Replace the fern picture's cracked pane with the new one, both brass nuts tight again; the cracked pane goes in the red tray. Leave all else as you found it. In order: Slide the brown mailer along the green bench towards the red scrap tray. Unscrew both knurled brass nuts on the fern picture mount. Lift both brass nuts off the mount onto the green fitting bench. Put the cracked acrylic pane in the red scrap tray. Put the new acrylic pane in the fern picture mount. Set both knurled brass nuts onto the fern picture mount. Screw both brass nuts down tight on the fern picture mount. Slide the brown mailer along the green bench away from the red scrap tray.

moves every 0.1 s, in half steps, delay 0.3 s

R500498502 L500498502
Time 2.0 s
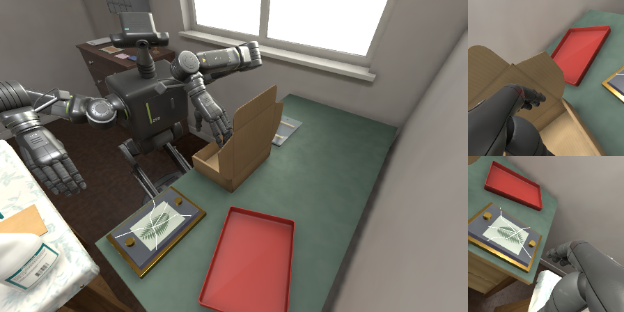C543 R387606349500600500572500430096t515488623i521606624m504606625r487607622l472604602e302568405 L476607392500600500428500570096t515512623i521394624m504394625r487393622l472396602e511570468

hold
Li501500500r500511501l500502501
Li502500500m501500500r500542494l502524507
Li502500500m502500500r502563467l506554496
Lr503550448l507561468
Ll505538455
Ll501511465
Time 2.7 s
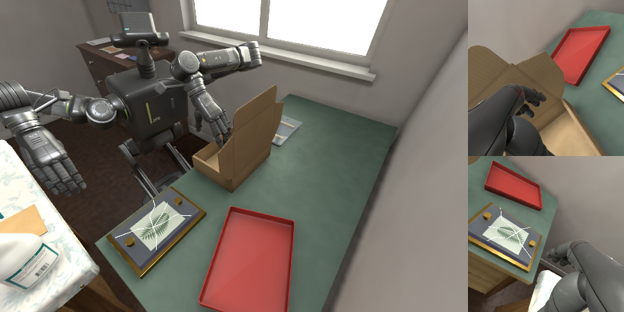C543 R387606349500600500572500430096t515488623i521606624m504606625r487607622l472604602e302568405 L476607392500600500428500570096t515512623i522395624m505394625r487424620l473411608e511570468

Ll500500486
Lr500499495l501500495
Ll501499497
Ri501500500r500489501l500498501
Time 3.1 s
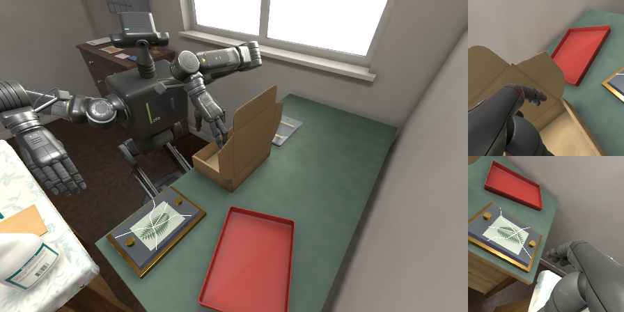C543 R387606349500600500572500430096t515488623i521606624m504606625r487607622l472604602e302568405 L476607392500600500428500570096t515512623i523394624m506394625r490460571l478462564e511570468

Ri502500500m501500500r500458494l502476507 Lr500500499
Ri502500500m502500500r502437467l506446496
Rm502500500r503450448l507439468
Rl505462455
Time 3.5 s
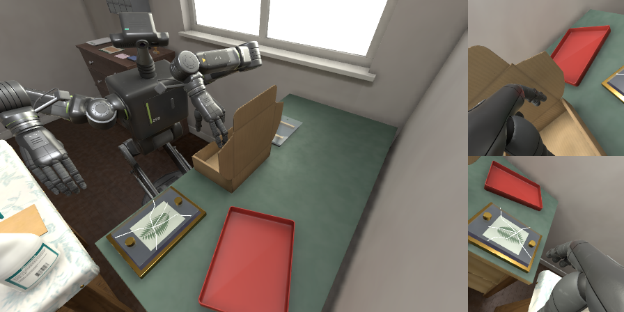C543 R387606349500600500572500430096t515488623i522605624m504606625r487599622l472602603e302568405 L476607392500600500428500570096t515512623i523394624m506394625r490459566l479461560e511570468

Rl501489465
Rl500500486
Rr500501495l501500495
Rl501501497
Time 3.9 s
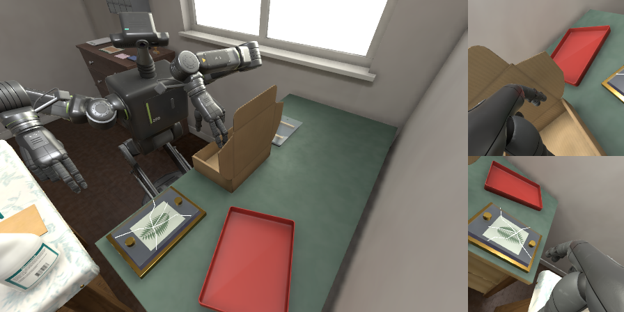C543 R387606349500600500572500430096t515488623i523606624m506606625r490540572l479537570e302568405 L476607392500600500428500570096t515512623i523394624m506394625r490460566l479461560e511570468

R501498504502500498500r500500498l501500499
R501502504503500495500r500500499l500501499e492518494
R501506506505500493500e489532486
R501510506506500492500e485544479
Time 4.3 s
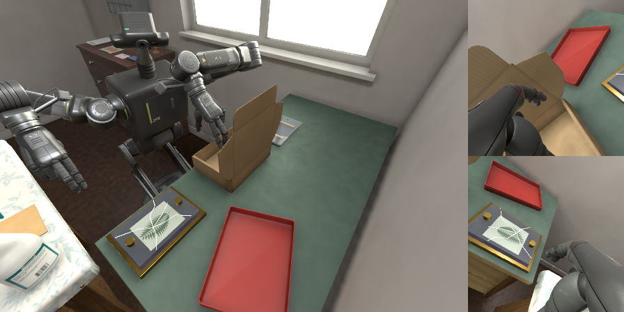C543 R387606349500600500572500430096t515488623i523606624m506606625r490540567l479538561e302568405 L476607392500600500428500570096t515512623i523394624m506394625r490460566l479461560e511570468

R504510507508500490500e486554472
R508512508511500487500e488564466
R515514513513498487500e493570459
R524514515513494487500e499574451
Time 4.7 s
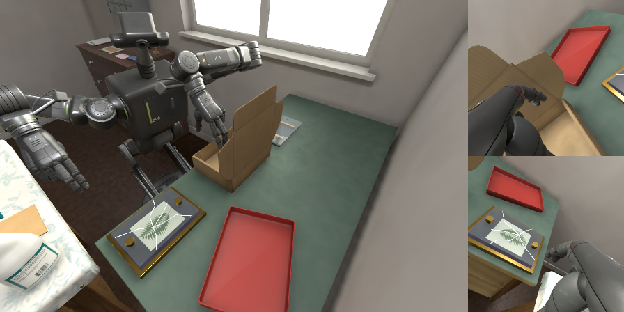C543 R387607350505600504572499430096t515488623i523606624m506606625r490540566l479539560e300574402 L476607392500600500428500570096t515512623i523394624m506394625r490460566l479461560e511570468

R531512518512492489500e508574443
R539510520510490492500e516574435
R546504522509488494500e529566428
R551500525505486497500e539556426
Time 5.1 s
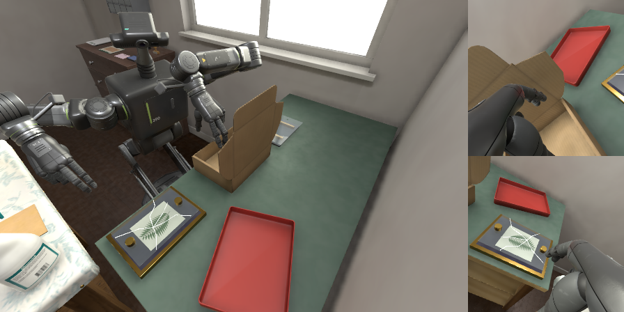C543 R391610352514598513573499432096t515488623i523606624m506606625r490540566l479539560e299587395 L476607392500600500428500570096t515512623i523394624m506394625r490460566l479461560e511570468

R553494527502484500500e548544424
R556488530498484502500e553530425
R554482531495484505500e558512432
R550480532493486506500
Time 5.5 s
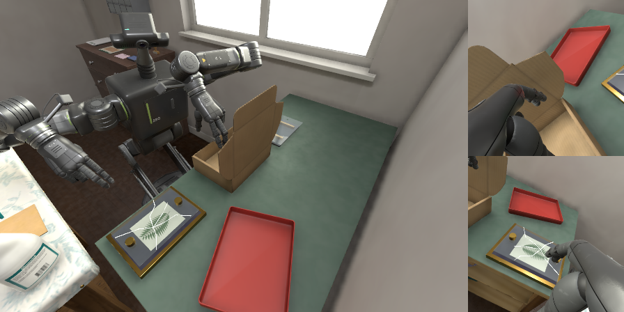C543 R399611357516597519578499438096t515488623i523606624m506606625r490540566l479539560e304600381 L476607392500600500428500570096t515512623i523394624m506394625r490460566l479461560e511570468

R546478531490488508500e563492443
R540474530486490509500e559480452 Le496496499
R535472529484492510500e555468461 Le496496499
R528474524484494510500e547466471
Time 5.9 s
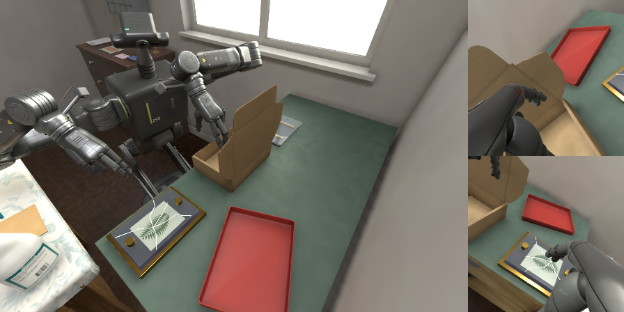C543 R409608362511598518584500446096t515488623i523606624m506606625r490540566l479539560e315603367 L477607392500600500428500570096t515512623i523394624m506394625r490460566l479461560e511570468

R523478521486496509500e542468478
R518480518487498507500e533470484
R511482514489498507500e524474490
R507484511491500504500e517480494
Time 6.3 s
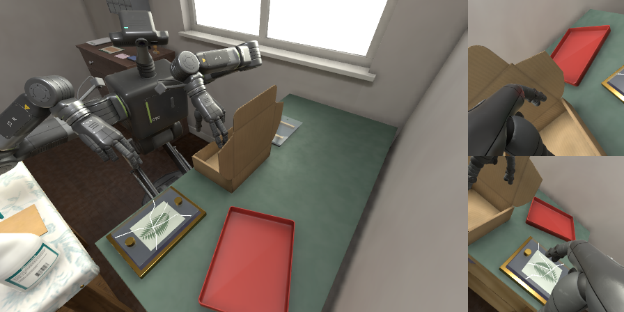C543 R415604366504600508587500451096t515488623i523606624m506606625r490540566l479539560e326598359 L476607392500600500428500570096t515512623i523394624m506394625r490460566l479461560e511569468

R504490507e509490496
Re504492501
hold
hold
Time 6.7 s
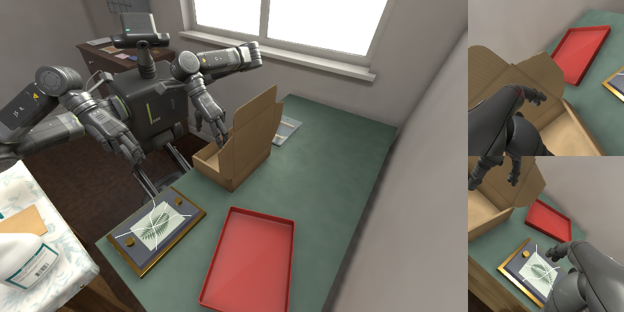C543 R418601368500600501587500451096t515488623i523606624m506606625r490540566l479539560e332593357 L477607392500600500428500570096t515512623i523394624m506394625r490460566l479461560e511570468

hold
hold
R499498504
L499500506t500497501i501506501m500503500
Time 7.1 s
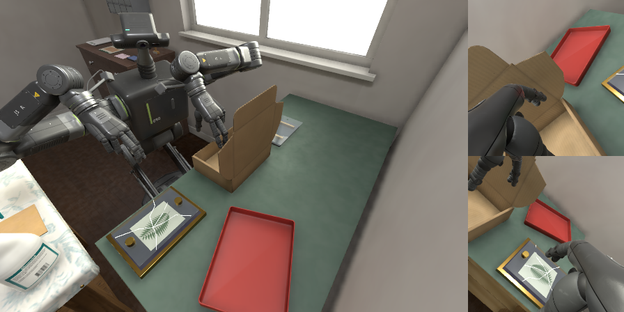C543 R418601368500600501587500451096t515488623i523606624m506606625r490540566l479539560e332592357 L477607392500600500428500570096t515512623i523394624m506394625r490460566l479461560e511570468

L500506518500498500500t500491501i501512501m500509500
L502512534t500488501i500514501m500512500
L503520557500496500500t500489500i500512500m500512500
L502528573500494500500t500489500i500511500m500512500
L502536590500490500500t500487500i500511500m500512500
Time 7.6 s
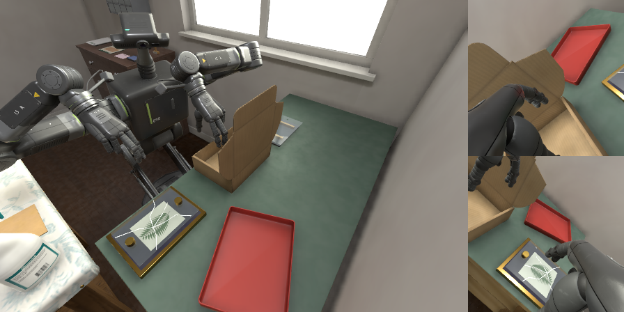C543 R418601368500600501587500451096t515488623i523606624m506606625r490540566l479539560e332592357 L476607393500600500428500570094t515509624i524401625m506398625r490460566l479461560e512570469

R500498502498500500500 L501542596500490500500t500486500i500511500m500512500e526504552
R500498502 L500548592500492500500t500488500i500512500m500512500e519492555
L502552580500494502500t500490500i500505500m500512500e513492550
L501556561500496502500t500492500i500506500m500505500
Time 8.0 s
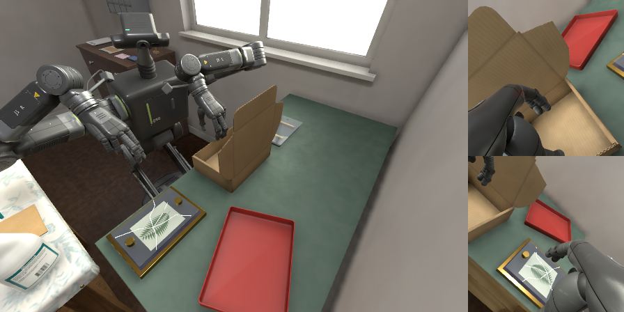C543 R418601368500600501587500451096t515488623i523606624m506606625r490540566l479539560e332592357 L477614408500600500425500566059t515491624i524419626m506416625r490460566l479461560e517572476

L502554545t500498500m500505500
L501546531502498500500t500497500
L500532520t500496499i500503499m500503499l500500499
L498518511t501486497i499507498m500507498r500500497l500500498
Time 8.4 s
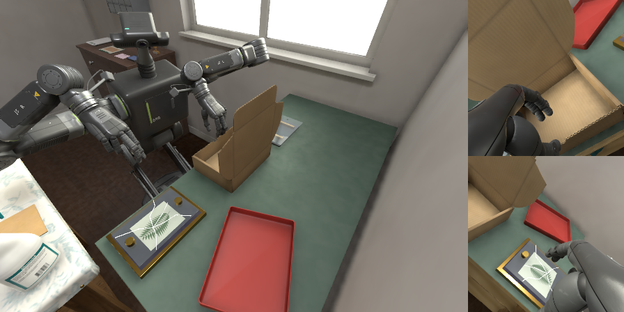C543 R418601368500600500587500451096t515488623i523606624m506606625r490540566l479539560e332591357 L477624422500600499422500563036t515479624i524428626m506427625r490460566l479461560e520572485

L499506506t500498500i500501500m500501500r499500500l500500499
Lt500503501i500497501m501498501r500500501l500500501
Ll500500501
hold
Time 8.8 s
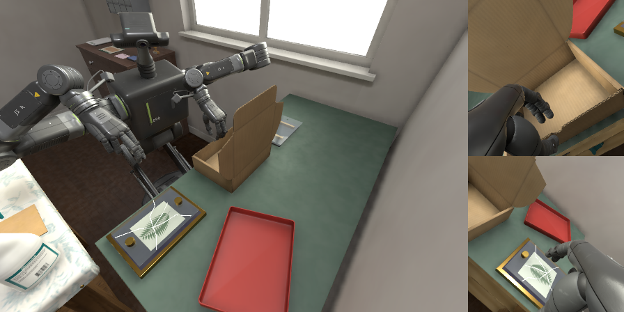C543 R418601368500600500587500451096t515488623i523606624m506606625r490540566l479539560e332592357 L477630425500600500422500562022t516470623i523434624m506433624r490460565l479461559e522575486

hold
hold
L501496504
hold
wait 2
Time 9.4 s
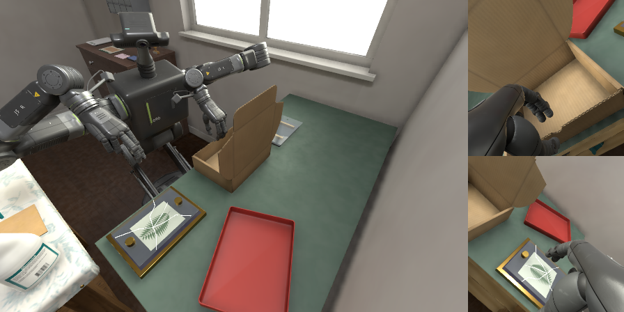C543 R418601368500600500587500451096t515488623i523606624m506606625r490540566l479539560e332591357 L477630425500600500422500562031t515476624i524430626m507430625r490460566l479461560e522575486

L498508502t500496500i500504500m500504500
L498520502t500494500i500506500m500505500
L498528502i500506500m500505500
L500530502500502500500t500495500i500506500m500505500
L500530500t500496500i500506500m500505500
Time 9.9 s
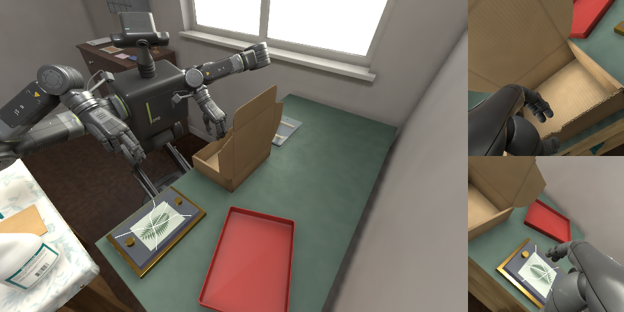C543 R418601368500600500587500451096t515488623i523606624m506606625r490540566l479539560e332591357 L477631425500600500422500562027t515474624i524432626m507432625r490460566l479461560e522575486

L498528500t500496500i500506500m500505500
L498528500t499496500i500506500m500505500
L500524502t499496500i500506500m500505500
L500514502t500495500i500507500m500506500
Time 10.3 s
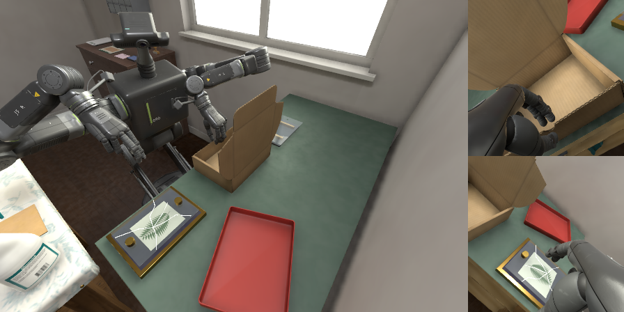C543 R418601368500600500587500451096t515488623i523606624m506606625r490540566l479539560e332591357 L477637425500600500422500563014t516468624i524440626m507438625r490460566l479461560e523578484

Lt500495500m500506500
Lt500495500i500502499m500506500
L501498504t500498499i499505498m499501499
L512500497t501489496i498508497m499504497r500500498l500500499
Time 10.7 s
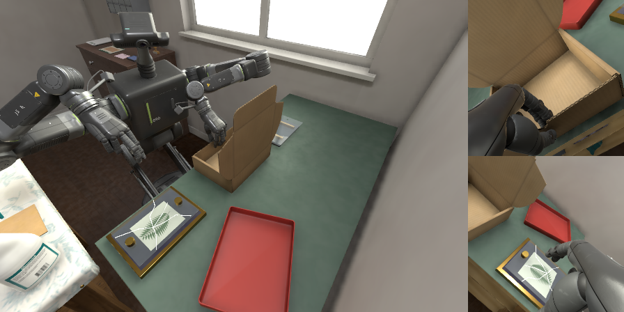C543 R418601368500600500587500451096t515488623i523606624m506606625r490540566l479539560e332591357 L477641424500600500422500563002t515463625i524446627m507445626r490460566l479461560e523581482

L523500491t503479491i497510496m499508495r500500497l501500497e508498519
L537498483t504471487i497511495m499510494
L545498480m499508495r500500497l501499497
L552498476i497510496r500500497l501500497
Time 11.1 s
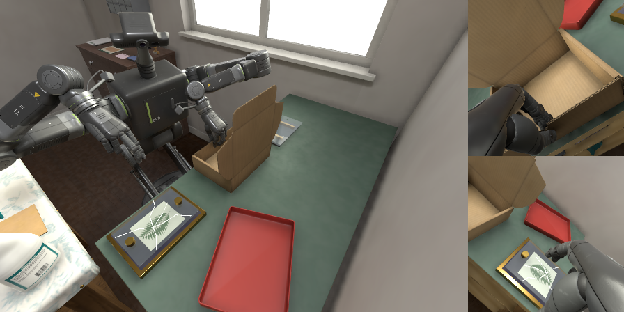C543 R418601368500600500587500451096t515488623i523606624m506606625r490540566l479539560e332591357 L478641424500600500422500563000t515464625i523451625m506449624r490460565l479461559e523582483

L555498473t504474488m500509495l500500498
L559498472r500500497l500500498
L559498472
L559498472i498512495m498511495r500500497l500499498
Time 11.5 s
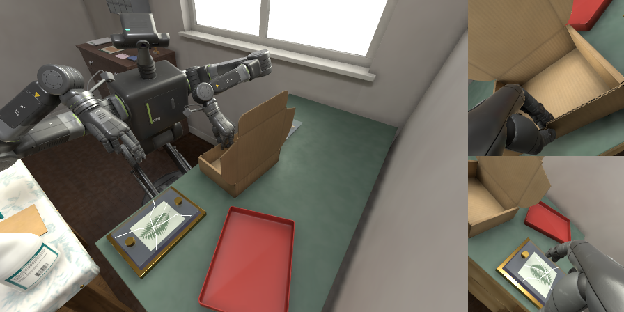C543 R418601368500600500587500451096t515488623i523606624m506606625r490540566l479539560e332592357 L487642419500600500422500563000t514462624i523450626m506448624r490460561l479461555e525583487

L561498472e506508517
L559498472e506504517
L559498472i496510496m496511494r499499499l500499499e502502510
L559498472
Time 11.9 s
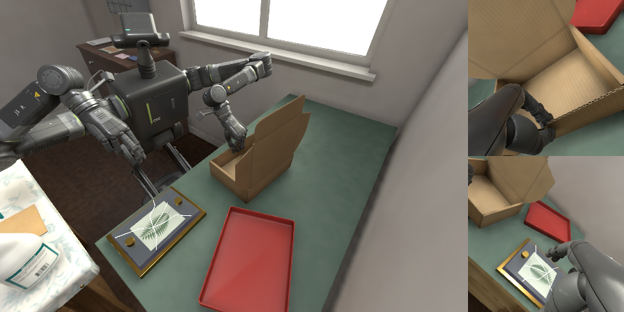C543 R418601368500600500587500451096t515488623i523606624m506606625r490540566l479539560e332592357 L498641413500600500422500563000t515462624i524451625m509448624r491460558l479460553e527586492

L559498472
L552498476498500500500t506474489i496508496m502510494r500499499l500499499
L547498479
L537498483
